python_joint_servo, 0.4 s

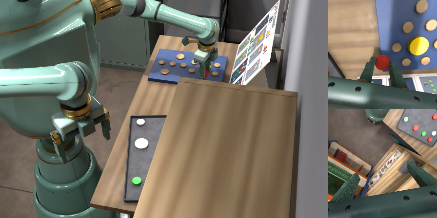R joints 123 20 -108 82 -95 106 -157, 482 -93 478, 0 0 -100, 0 100 0, 110. L joints -43 39 46 91 86 -96 16, 108 625 88, 0 -2 -100, -35 94 -2, 32. Torso joints 457. Base. Camera 1225 -389 1348, -58 42 -70, 61 79 -3
right.servo_j([2.143, 0.346, -1.884, 1.429, -1.654, 1.857, -2.736])
right.gripper.move(0.110)
left.servo_j([-0.755, 0.679, 0.797, 1.594, 1.506, -1.676, 0.283])
left.gripper.move(0.032)
torso.move(0.457)
base.move(0.000, 0.000, 0.000)

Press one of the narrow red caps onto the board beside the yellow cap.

left.servo_j([-0.671, 0.792, 0.861, 1.175, 1.542, -1.616, -0.062])
left.gripper.move(0.000)
